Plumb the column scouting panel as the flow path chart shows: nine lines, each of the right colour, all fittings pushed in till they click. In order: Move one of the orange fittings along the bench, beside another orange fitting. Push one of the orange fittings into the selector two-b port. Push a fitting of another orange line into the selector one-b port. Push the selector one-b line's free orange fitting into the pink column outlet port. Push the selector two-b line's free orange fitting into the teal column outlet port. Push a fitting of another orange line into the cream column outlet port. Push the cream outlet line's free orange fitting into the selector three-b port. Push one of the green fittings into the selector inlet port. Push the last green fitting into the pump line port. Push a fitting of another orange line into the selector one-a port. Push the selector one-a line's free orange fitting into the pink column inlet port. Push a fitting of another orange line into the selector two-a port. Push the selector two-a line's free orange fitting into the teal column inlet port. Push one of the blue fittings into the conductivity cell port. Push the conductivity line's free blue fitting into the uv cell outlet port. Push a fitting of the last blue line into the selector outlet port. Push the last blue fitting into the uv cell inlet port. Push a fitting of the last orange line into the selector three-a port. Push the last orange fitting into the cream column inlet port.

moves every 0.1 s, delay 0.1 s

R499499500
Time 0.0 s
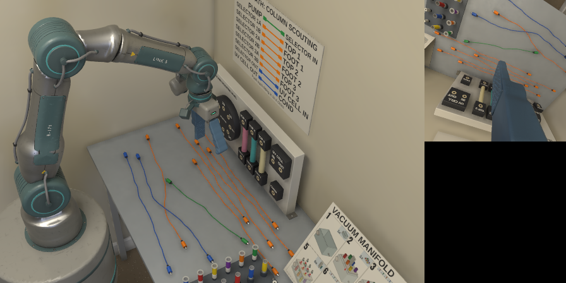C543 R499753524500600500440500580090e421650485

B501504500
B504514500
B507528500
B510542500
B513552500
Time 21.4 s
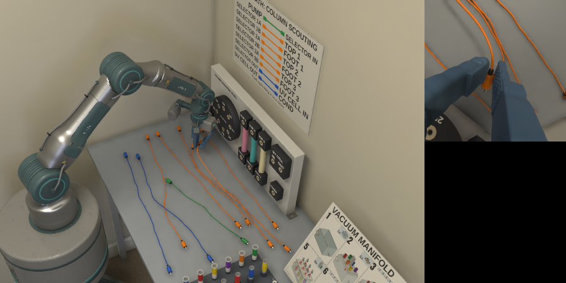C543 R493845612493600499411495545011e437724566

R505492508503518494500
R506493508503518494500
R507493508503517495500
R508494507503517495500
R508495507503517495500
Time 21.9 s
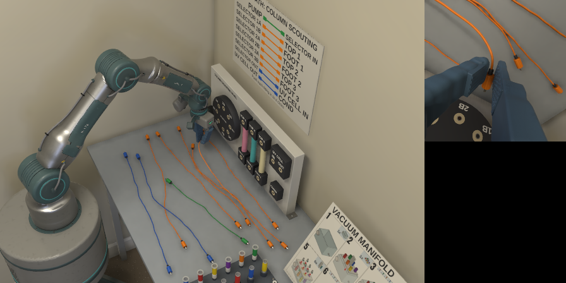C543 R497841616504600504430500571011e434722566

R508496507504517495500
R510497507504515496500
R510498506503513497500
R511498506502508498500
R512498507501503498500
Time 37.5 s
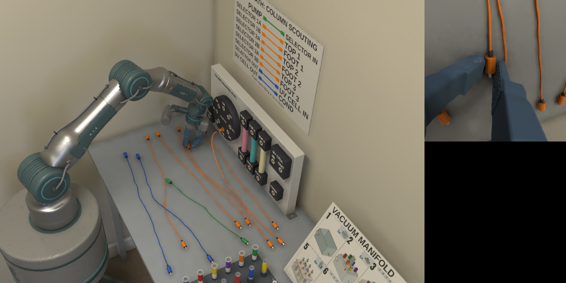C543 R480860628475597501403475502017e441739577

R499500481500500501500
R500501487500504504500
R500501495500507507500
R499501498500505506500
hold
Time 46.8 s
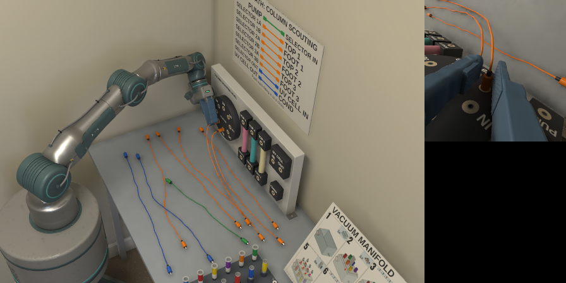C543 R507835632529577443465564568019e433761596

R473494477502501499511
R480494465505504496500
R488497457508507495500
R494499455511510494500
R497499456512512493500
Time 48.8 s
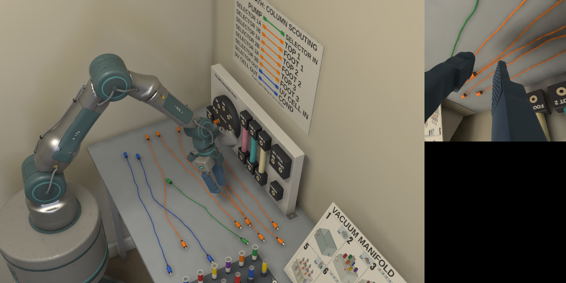C543 R519839549531594486555494584030e436710538

R528505468512514498500
R528505468512514498500
R527506468512514499500
R527505467513515499500
R527506467513515499500
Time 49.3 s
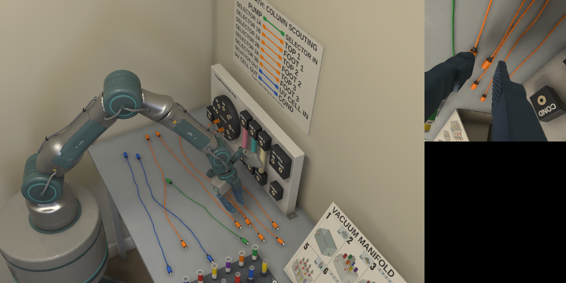C543 R533842534531595498573477565030e444714528

R526508468512514500500
R524510470511514500500
R521512474511513501500
R516512481509510500500
R510512489505505500500
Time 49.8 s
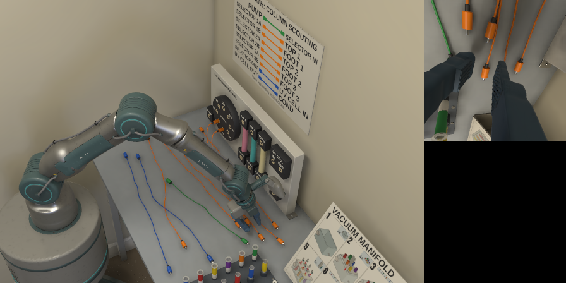C543 R547849517531594512587466537030e455726513

R504509496
R501503499500501499500
R499499500
hold
hold
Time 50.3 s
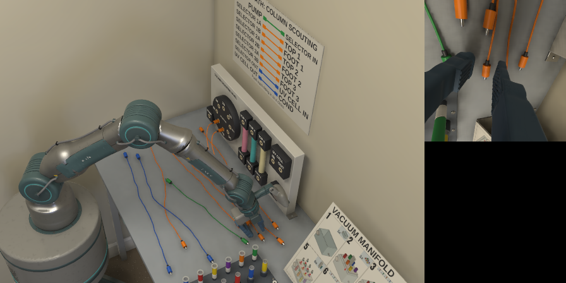C543 R548852516532594513587465534030e457728512

hold
hold
R498498501
R498498502
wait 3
R500504501500497500490
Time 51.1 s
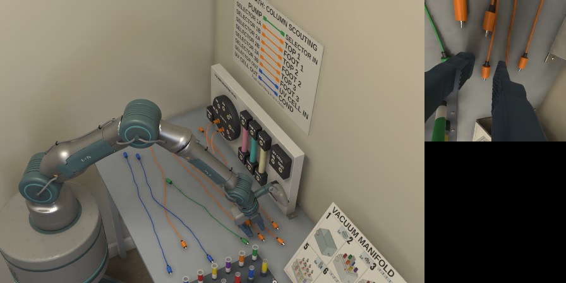C543 R548852516532594513587465534030e456728513

R501510502500495500500
R502512502500495500500
R503510502500496500500
R501510502
R501509501500499500494
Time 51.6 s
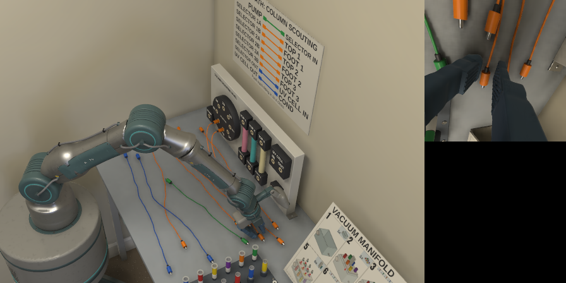C543 R550857517531594515585466541020e459732512

R500506501
R499504500
hold
R499500500500501499495
hold
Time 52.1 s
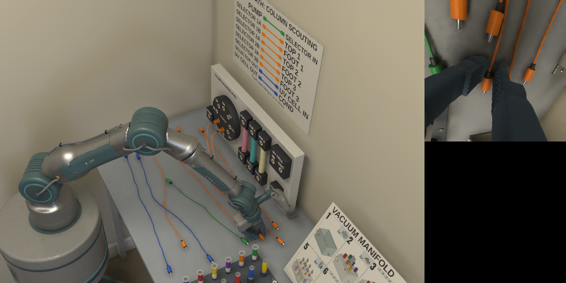C543 R550860517531594515585466541013e461735512

R499500500500500500500
hold
hold
hold
R496494500500500500494
R493487501500499500494
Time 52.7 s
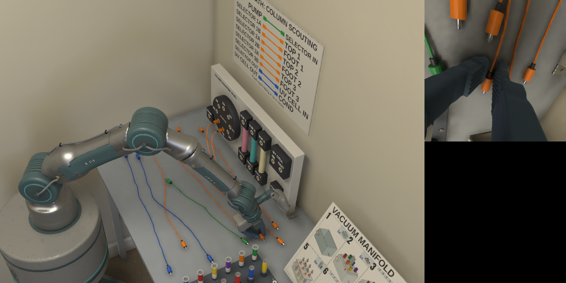C543 R550860517531594515585466541012e461735512

R486481503498496500494
R478481505496492500500
R475484509495487500500
R474488513494483500500
R476491518493482501500
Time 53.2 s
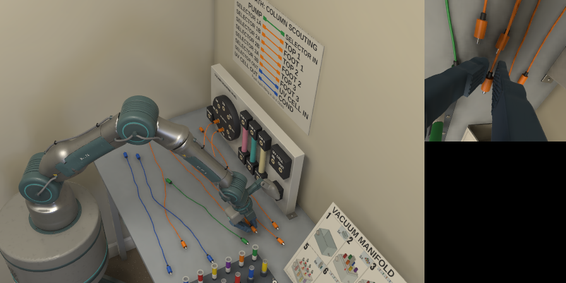C543 R541852520529595514577468555011e455726514

R477492521493482501500
R479494523494481501500
R482495525495481500500
R484496527495481501500
R486495527494481501500
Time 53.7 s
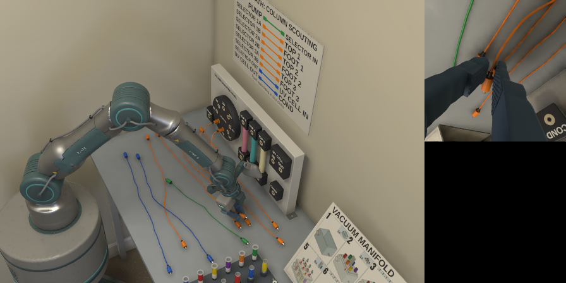C543 R530849534523597512551478583011e449719522

R486496528494482501500
R487496528495482501500
R488497529496481501500
R490497529496481501500
R490497529496481501500
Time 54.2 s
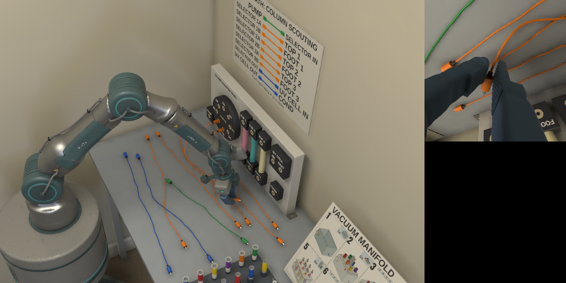C543 R524848549518598509519488597011e446718531

R490497529496481501500
R490497529496481502500
R491497530496481502500
R493498530497481502500
R493498530497481501500
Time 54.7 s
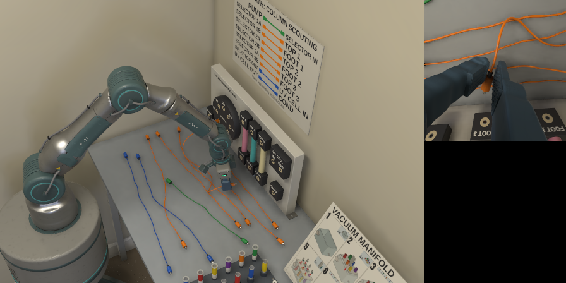C543 R520848563513599507487495599011e445718538

R493497530497481501500
R494497530497481502500
R496498530498482502500
R499499530498483501500
R504498529499488501500
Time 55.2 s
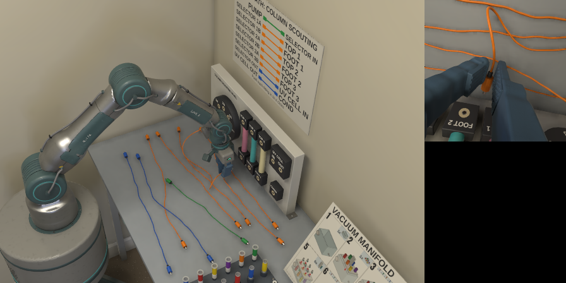C543 R518847581508600505451500587011e446723549

R508498525499494501500
R510499518500498500500
R509498511
R506498504
hold
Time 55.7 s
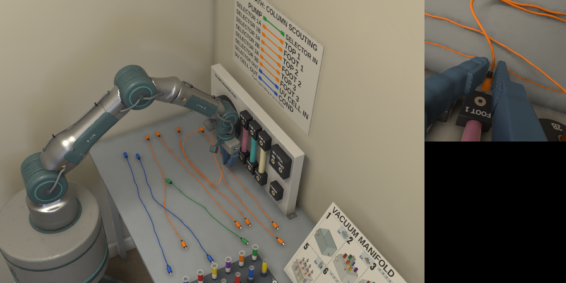C543 R523847590506600504446500584011e448728553

R499499500
hold
hold
R502499502
R505499504499499500500
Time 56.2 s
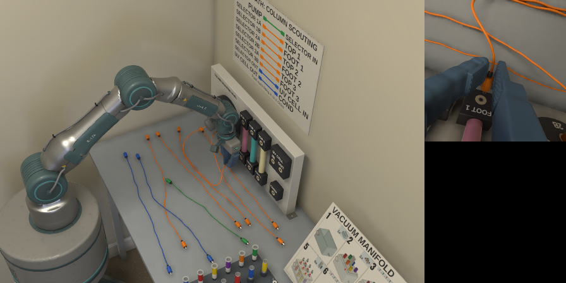C543 R523847590507600505446500584011e449728553

R505499504
R504498503
R502498501
R501498501
R502499501
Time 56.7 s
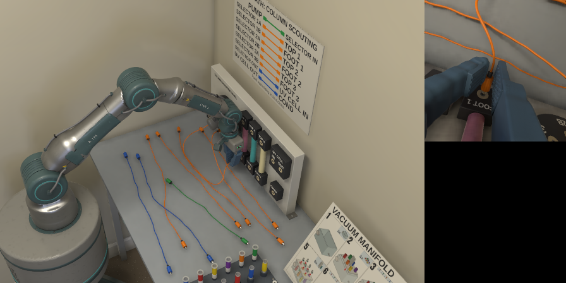C543 R526847591506600504446500584011e450731554

R502499502
R502499502
R503499502
R503499502
R502499502
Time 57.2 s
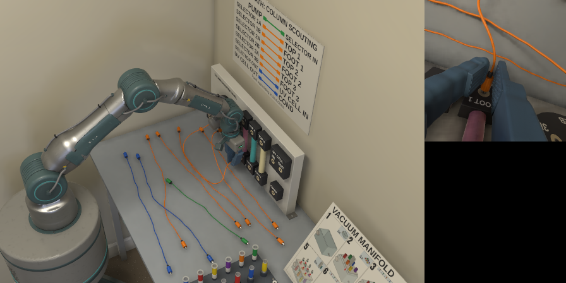C543 R527847592506600503446500584011e451732555

R501499501
R499499500500500499510
R499499500500500499508
hold
hold
R498498500501500499500
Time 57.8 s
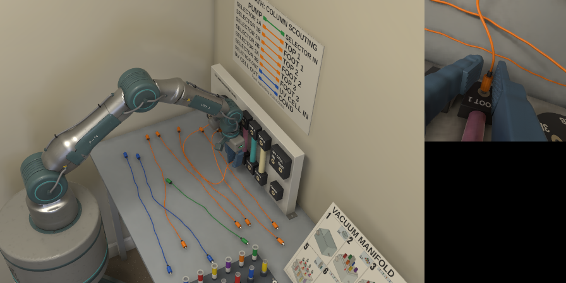C543 R527847592507600503446501584019e450731555

R499500501505498495500
R499503502508497490500
R500504501509496487500
R501503500509497487500
R501501498506498491500
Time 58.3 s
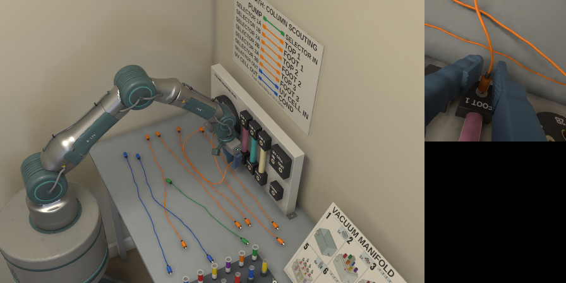C543 R527849593519597513443500582019e448727552

hold
hold
hold
R499498500500501501496
R499498500500501501481
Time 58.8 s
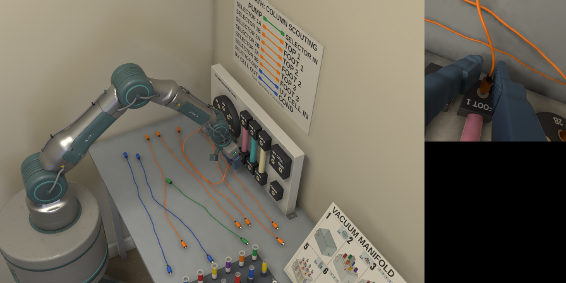C543 R528849592526595519441500581019e446725551

hold
hold
hold
R498498500499501500500
R499497502498505502500
